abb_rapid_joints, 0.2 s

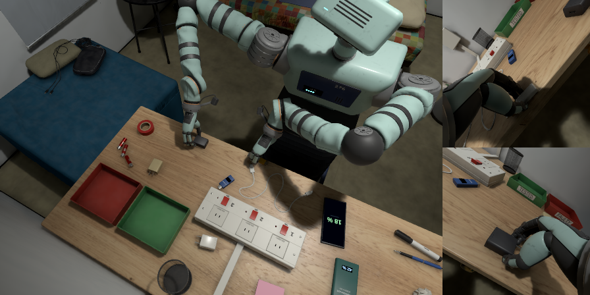R joints 114 124 -129 137 55 -29 74, 411 -359 16, 2 26 -97, 100 -6 0, 30, tips 12 18 104, 21 61 105, 5 60 105. L joints 122 10 -97 113 90 -100 159, 375 -125 12, 1 1 -100, -99 14 -1, 13, tips 13 -28 105, 20 -54 105, 6 -53 105. Torso joints 118. Camera 856 -23 881, -45 -23 -86, -46 89 0
T_ROB_R: MoveAbsJ [113.5,123.5,-128.8,136.8,55.2,-28.6,74.2], vmax, fine, tool0;
T_ROB_R: g_MoveTo 29.8;
T_ROB_R: Set_thumb [12.3,17.7,104.1];
T_ROB_R: Set_index [20.6,60.7,105.2];
T_ROB_R: Set_middle [5.3,59.6,104.9];
T_ROB_L: MoveAbsJ [122.5,10.0,-97.5,112.7,89.5,-100.4,159.0], vmax, fine, tool0;
T_ROB_L: g_MoveTo 12.7;
T_ROB_L: Set_thumb [13.3,-27.9,104.7];
T_ROB_L: Set_index [20.5,-53.6,105.4];
T_ROB_L: Set_middle [6.2,-52.7,105.3];
Set_torso [117.7];

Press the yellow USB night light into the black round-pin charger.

T_ROB_R: MoveAbsJ [112.9,124.2,-125.9,137.8,59.1,-30.4,72.5], vmax, fine, tool0;
T_ROB_R: g_MoveTo 15.2;
T_ROB_R: Set_thumb [13.9,32.7,100.5];
T_ROB_R: Set_index [19.2,51.4,103.2];
T_ROB_R: Set_middle [5.2,53.2,103.3];
T_ROB_L: MoveAbsJ [123.3,10.6,-96.9,113.3,90.7,-100.4,158.8], vmax, fine, tool0;
T_ROB_L: g_MoveTo 0.6;
T_ROB_L: Set_thumb [14.1,-45.4,98.8];
T_ROB_L: Set_index [18.3,-44.9,102.6];
T_ROB_L: Set_middle [5.4,-43.9,101.5];
